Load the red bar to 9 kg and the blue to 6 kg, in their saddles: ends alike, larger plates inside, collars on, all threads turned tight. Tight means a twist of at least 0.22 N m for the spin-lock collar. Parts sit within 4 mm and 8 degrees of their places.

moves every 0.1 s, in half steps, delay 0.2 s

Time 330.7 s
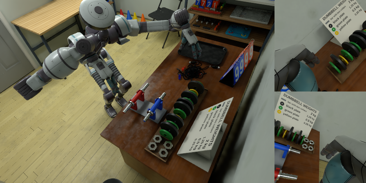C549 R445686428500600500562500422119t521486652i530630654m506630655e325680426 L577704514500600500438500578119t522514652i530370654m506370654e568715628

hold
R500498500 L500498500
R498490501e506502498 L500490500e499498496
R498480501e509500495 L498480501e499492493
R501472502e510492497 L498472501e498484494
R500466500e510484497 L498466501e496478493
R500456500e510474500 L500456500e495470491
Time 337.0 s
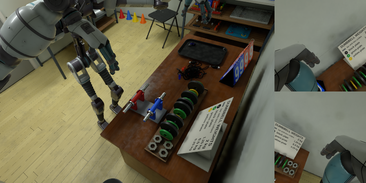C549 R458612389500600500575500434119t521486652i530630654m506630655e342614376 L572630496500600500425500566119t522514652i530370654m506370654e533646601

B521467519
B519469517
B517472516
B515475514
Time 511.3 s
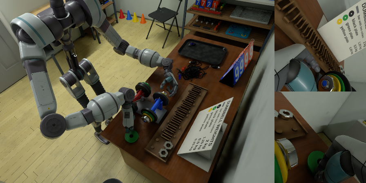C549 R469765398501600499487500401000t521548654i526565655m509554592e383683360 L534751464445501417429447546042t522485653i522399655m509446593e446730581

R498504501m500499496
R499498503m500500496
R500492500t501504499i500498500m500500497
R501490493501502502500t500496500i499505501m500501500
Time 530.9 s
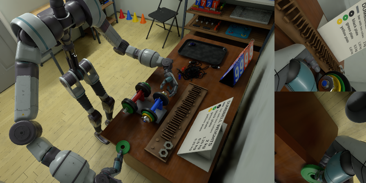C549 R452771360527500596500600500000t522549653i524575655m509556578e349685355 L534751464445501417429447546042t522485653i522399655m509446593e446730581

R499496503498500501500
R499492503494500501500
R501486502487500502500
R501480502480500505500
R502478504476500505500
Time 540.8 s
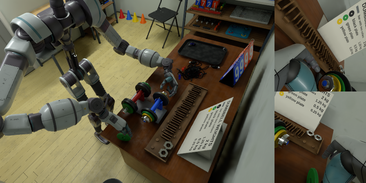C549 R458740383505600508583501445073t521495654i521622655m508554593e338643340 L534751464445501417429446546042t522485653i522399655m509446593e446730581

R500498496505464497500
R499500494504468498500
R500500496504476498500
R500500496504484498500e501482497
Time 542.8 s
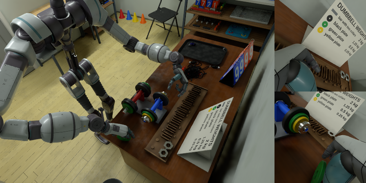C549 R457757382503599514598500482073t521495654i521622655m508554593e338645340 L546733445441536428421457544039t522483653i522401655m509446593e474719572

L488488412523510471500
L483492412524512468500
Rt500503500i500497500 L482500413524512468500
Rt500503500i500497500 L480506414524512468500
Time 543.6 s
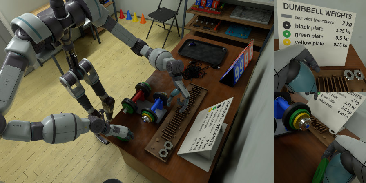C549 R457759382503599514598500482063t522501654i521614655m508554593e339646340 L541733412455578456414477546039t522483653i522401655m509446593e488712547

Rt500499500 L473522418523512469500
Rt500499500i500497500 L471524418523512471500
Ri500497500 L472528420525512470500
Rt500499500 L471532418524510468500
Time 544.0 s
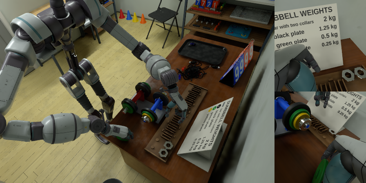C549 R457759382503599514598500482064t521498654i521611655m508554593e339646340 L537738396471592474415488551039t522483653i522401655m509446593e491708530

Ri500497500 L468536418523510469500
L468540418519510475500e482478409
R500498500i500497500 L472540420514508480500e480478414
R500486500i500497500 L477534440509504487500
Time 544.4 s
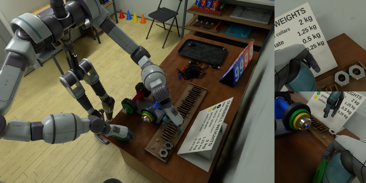C549 R457759382503599514598500482065t521496653i521607655m508554593e339646340 L531746378493600494418497557039t522483653i522401655m509446593e488703506

R498474501 L483526461
R501454502500502500500t500506501i500495500m500500499 L495510485
R500442509500504500500t501523502i502480499m501500497 L498502496
R493444535501514502500t502539499i504466494m501499496
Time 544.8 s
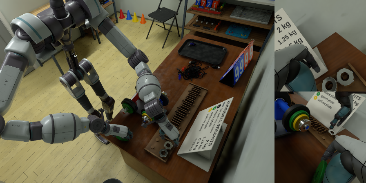C549 R457757382503599514598500482064t521496653i521606655m508554593e338645340 L528752367500600501419500559039t522483653i522401655m509446593e485701496

R486456563501528502500t502542495i505463491m500500496e493512504
R482482585500536500500t499483498i498507501m500501502e512538507
R483504596498538501500t499472500i497517505e531556509
R483520596500536500500t499475501i497515505e544568512
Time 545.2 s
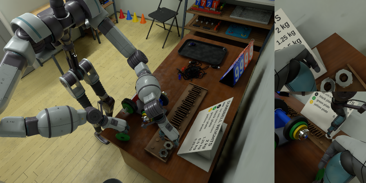C549 R456746388504599514596501472011t523532653i525572650m509553589e335643340 L527752367500600500419500559039t522483653i522401655m509446593e485701496

R486520585500532500500t500498499i500498501
R487518564500522500500t500507499m500500501
R492510542t500510500i501494500
R496504520498502501500t500509500i501494500
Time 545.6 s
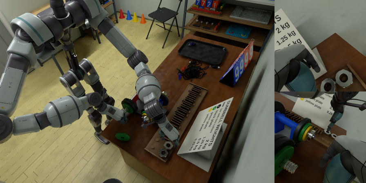C549 R452748409507599513584501446041t522509654i523585655m509555592e344658343 L527752367500600500419500559039t522483653i522401655m509446593e485701496

Rt500507500i501494500
Rt499506500i500494500
Rt499506500i500494500
Rt500506500i500494500
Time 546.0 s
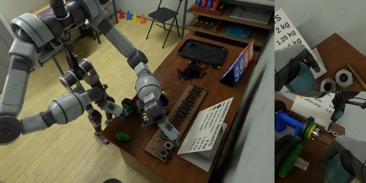C549 R451749412508599511583500444028t522518653i524579655m509555593e345660343 L527752367500600500419500559039t522483653i522401655m509446593e485701496

Rt501506500i501494500
Rt501507500i501494500
Rt500506500i501494500
Rt500506500i501495500
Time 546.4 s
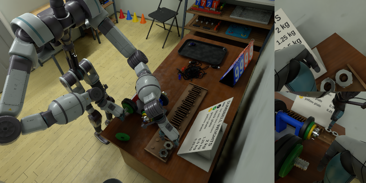C549 R451749412507599512583500445018t521525653i524572655m509555593e345660343 L527752367500600500419500559039t522483653i522401655m509446593e485701496

Rt499506500
Rt500507500
Rt500507500
Rt500507500
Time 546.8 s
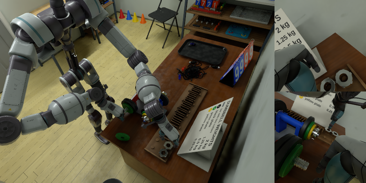C549 R451749412507599512583500445007t522532653i525566655m509555593e345660343 L527752366500600500419500559039t522483653i522401655m509446593e485701496

Rt500508500i499502500
R501498493t500502500i499510500 L500508500
R502494481500498500500t500497500i498517501 L502518499
R505488460500488500500t500492500i498516500 L502532499500498500500
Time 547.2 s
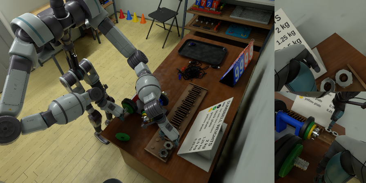C549 R451749412507599512583500445000t522542654i525564655m509555593e345659343 L527752366500600500419500559039t522483653i522401655m509446593e485701496

R508482440500476500500t500490500i498513499 L502542499
R509476424502468499500t500489500i499510499e451432486 L500548500
R511474414502464499500t500488499i499510499e454426487 L497544499
R512472416502464499500t500488500i499511500e462432490 L500534500
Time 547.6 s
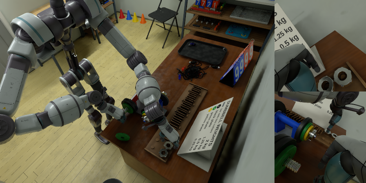C549 R452747405506599512588500452012t522536654i523582655m509555593e340654342 L528758366500600500419500558039t522483653i522401655m509446593e483702495

R510474421502468499500t500488500i499511500e472442494 L500524500t500499500i500501500
R509480437502476499500t500489500i499511500 L501516502t500496500i500504500
R507484456500488500500t500489500i500511500 L500508500t500495500i500505500
R505494478500496500500t500489500i500511500 Li500505500
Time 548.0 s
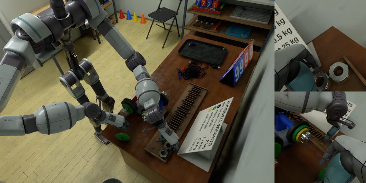C549 R454742388503599514597500475033t521521653i522595655m509555593e333640340 L528765366500600500419500558039t521483653i522401655m509446593e481704495

Rt500488500i500511500 Lt500495500i500505500
R500500496t500488500i500511500 Li500505500
Rt500488500i500511500 Li501505500
Rt500491500i500508500 Lt501495500i501505500
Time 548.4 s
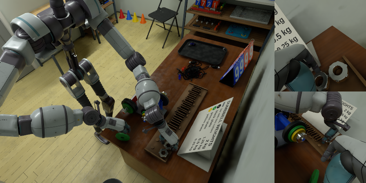C549 R455740382503599514598500480054t521507653i521609655m509555593e331637339 L527765366499600500419499558035t521482653i522406655m509446593e481704494

R502500499 Lt501494500i501505500
Li499500500
hold
R502500499 Lt501493500
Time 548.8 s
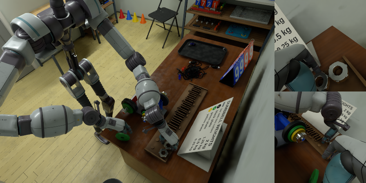C549 R455740382503599514598500480073t521495653i521621655m509555593e331637339 L527765366499600500419499558033t521481654i522410655m509446593e481704494

hold
Lt500493500
hold
L503498501t500496499i500503499
L503486501t502481496i503518496m500500497
L504462503499498498500t503468492i505532491m500501496
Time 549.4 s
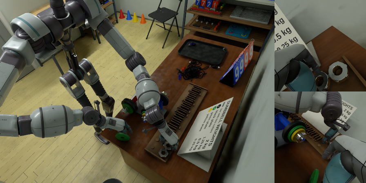C549 R455740382503599514598500480073t521494653i521621655m509555593e331637339 L527765366499600500419499558030t521478654i522410655m509446593e481704494

L504438507t504460488i507539487e519484511
L503420525498496505500m500500496e529486528
L507414550497494513500i505538486m500500496e532494547
L513420572495488521500t506460488m500500496e530504561
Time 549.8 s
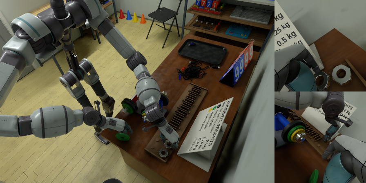C549 R456740382503599514598500480073t521494653i521621655m509555593e331636339 L528756367500600500418500557025t521475653i526413655m509447589e485702498

L517422581494482528500m500500496e527504563
L516432586494478532500e521506561
L513442585493478535500t506459487m500500496e516510559
L512448588493478535500e512512561
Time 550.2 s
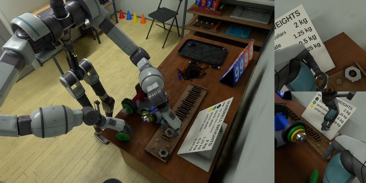C549 R456740382503599514598500480073t521494653i521621655m509555593e331636339 L530741379488599495414492551025t520475653i522413654m509446585e489703507

L513452590493478535500m500499497e508512561
L513458594493478535500
L509464596493478535500
L507470599493478535500m500499498
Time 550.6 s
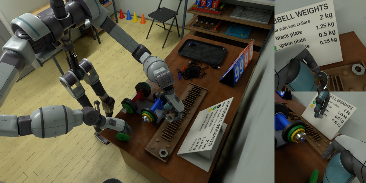C549 R455740382503599514598500480073t521494653i521621655m509555593e331637339 L531729397467593485411475538025t521475653i522413654m509446581e492705521

L507474599493478535500
L506480602493480535500
L502486604491480536500
L500494605491478536500
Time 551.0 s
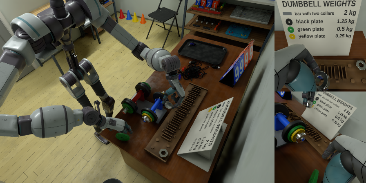C549 R455740382503599514598500480073t521494653i521621655m509555593e331637339 L532722416450582473414456526026t521475653i522413654m509444579e490710534

L499500606494478537500
L496506605493478535500
L491512605491478536500
L487522605491478536500e456520587
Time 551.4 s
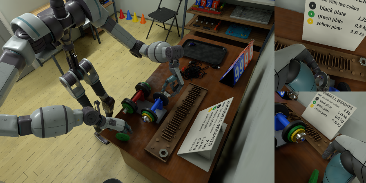C549 R455740382503599514598500480073t521494653i521621655m509555593e331637339 L532719437437566459424438517026t521475653i523413654m509444578e484715549

L485528601493480535500e463504605
L482534600493480535500e456506600
L479538597491478536500t507460488e438516582
L472548592491478536500e422526568
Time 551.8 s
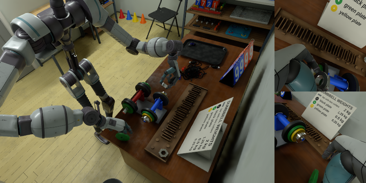C549 R455740382503599514598500480073t521494653i521621655m509555593e331636339 L529723459431545443440420509026t521475653i523413654m509444578e473719572

L471548586492478533500e417524559
L465556582492480533500
L460560578492480533500
L454564574491480531500
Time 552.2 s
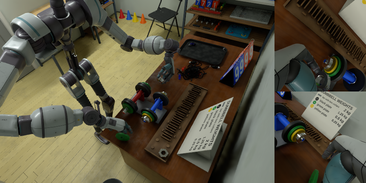C549 R455740382503599514598500480073t521494653i521621655m509555593e331636339 L523731478433524429460409507026t523475653i523413654m509444578e455725585

L447570573493480530500
L442570567495484525500
L439564557495490516500
L450548538497494508500e430506517
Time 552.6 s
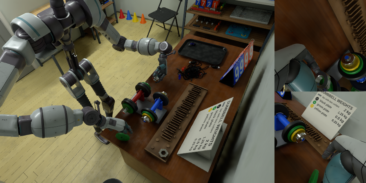C549 R456740382503599514598500480073t521494653i521621655m509555593e331637339 L515742491440507420478403508026t523475653i523413654m509444578e440727592

L465532524500498504500t503460487
L482514509
L493508504
hold
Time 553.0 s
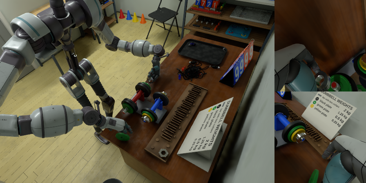C549 R455740382503599514598500480073t521494653i521621655m509555593e331636339 L505752500445500417485402510026t523475653i523413654m509444578e425729596

hold
R498510501500498500500
R498524501
R498544501500498500500
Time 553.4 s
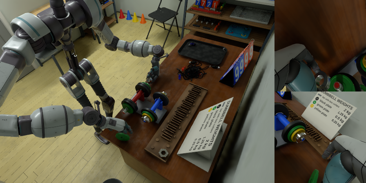C549 R455740382503599514598500480073t521494653i521621655m509555593e331636339 L504754500444500417486401509026t522475653i523413654m509444578e425728597

R500554500500496500500
R500552500
R500544500
R498540501 L500498500
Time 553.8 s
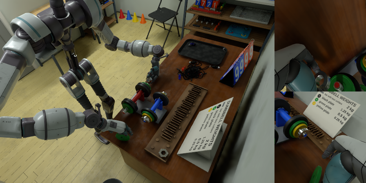C549 R455749382502599514599500483073t521494653i521621655m509555593e334641340 L504754500444500417486401509026t522475653i523413654m509444578e425728597

R498536501
R499530498e512512501
R500524500
R500512500
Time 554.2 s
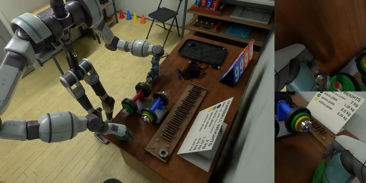C549 R455756382502599514599500483073t521494653i521621655m509555593e335645340 L504753500444500417486401509026t522475653i523413654m509444578e425728597

R500504500
hold
hold
R502500499t500501500i500499500
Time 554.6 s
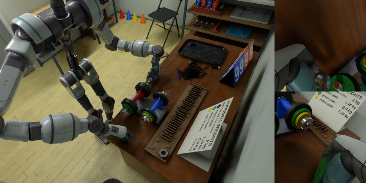C549 R455760382502599514599500483073t521494653i521621655m509555593e337646340 L504753500444500417486401509026t522475653i523413654m509444578e425728597

R504500498t500504500i500496500
R504500498t500504500
Rt500504500i500496500
Rt500504500i500496500
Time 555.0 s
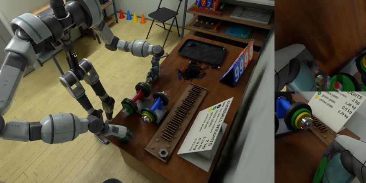C549 R456760382502599514599500483069t521497653i521618655m509555593e337646340 L504753500444500417486401509026t522475653i523413654m509444578e425729597

Rt500504500
Rt500504500i500497500
Rt500504500i500497500
Ri500497500
Rt500505500i500495500m500500499
Rt501521500i502480500m500500497
Rt502536498i503465498m500499496
Rt502541496i504460496m500500496
Rt502542494i504458494m500500496
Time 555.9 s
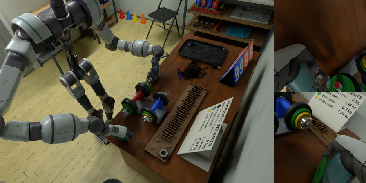C549 R456760382502599514599500483057t522505654i522611655m509555591e337646340 L504753500444500417486401509026t522475653i523413654m509444578e425729597

Rm500500496
Rm500500496
Ri504458495m500500496
hold
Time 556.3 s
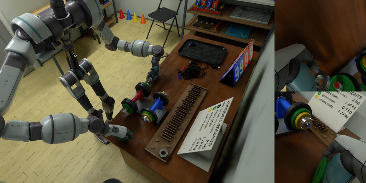C549 R456760382502599514599500483056t521506653i522610655m509554585e337646340 L504753500444500417486401509026t522475653i523413654m509444578e425729597

Rm500500496
hold
hold
Rm500501498
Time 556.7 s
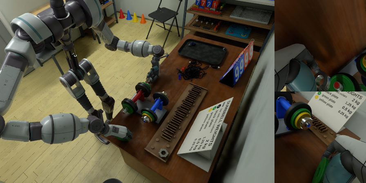C549 R456760382502599514599500483056t521506653i522610655m509555581e337646340 L504753500444500417486401509026t522475653i523413654m509444578e425729597

hold
R500498500
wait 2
R500484500
R500470500
R503450501
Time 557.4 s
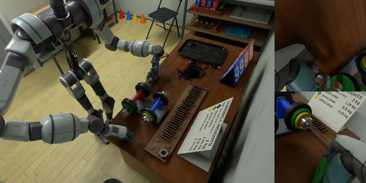C549 R456760382502599514599500483056t521506653i522610655m509556579e337646340 L504753500444500417486401509026t522475653i523413654m509444578e425729597

R497440508501504502500 Lt502460487
R494438532500516500500
R487452564500528500500e493512504
R484478586500536500500
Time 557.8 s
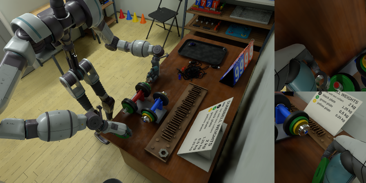C549 R456750383502599514598500480056t521506653i522610655m509556579e335642340 L504753500444500417486401509026t521475653i523413654m509444578e425729597

R486498594500538500500
R486514594500536500500 Lt506461488
R489516586498532501500
R492512564498522501500e547548510
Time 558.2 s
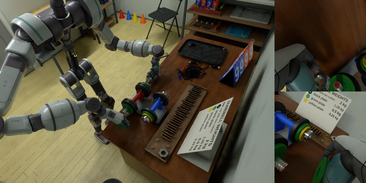C549 R453746400506599513590500456056t521506653i522610655m509556579e336649341 L504753500444500417486401509026t520475653i523412654m509444578e425729597

R494508543500510500500t504542495e533526508
R497502521
hold
hold
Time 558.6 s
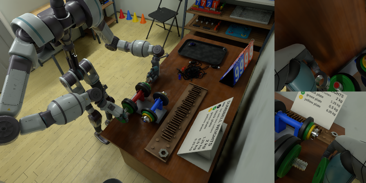C549 R451749412508599512583500445056t522506654i522610655m509556579e345659343 L504753500444500417486401509026t521475653i523413654m509444578e425728597

hold
R505496511499502503500
R512496523497504504500
R519496533496504502500
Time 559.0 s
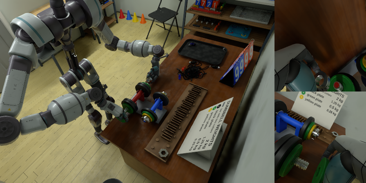C549 R451749412508599512583500445056t522506654i522610655m509556579e345659343 L504753500444500417486401509026t521475653i523413654m509444578e425728597

R520498532
R518498527498502501500
R512496521
R514496520e529508506
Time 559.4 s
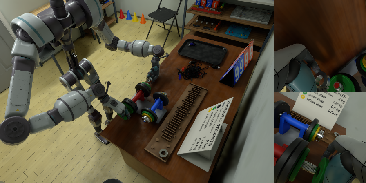C549 R455749418506599510582500443056t522506654i522610655m509556579e352664345 L504754500444500417486401509026t521475653i523413654m509444578e425728597

R516496523e532508506
R520498528e538512508
R520498531e538516510
R518498527e533514508
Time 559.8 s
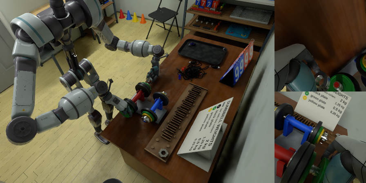C549 R458749424506599510582500442056t522506654i522610655m509556579e361667347 L504753500444500417486401509026t521475653i523413654m509444578e425728597

R514498520e524510508
Re512504505
R502498504
hold
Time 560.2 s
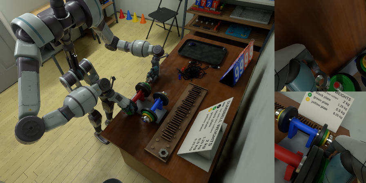C549 R461749428506599510582500442056t522506654i522610655m509556579e365669348 L504753500444500417486401509026t521475653i523413654m509444578e425729597

hold
R500500500t502532498i503468498
Rt501511500i501489500
R500500500t500499500i500501500 Lt506460488
hold
Ri500501500
Rt501500500
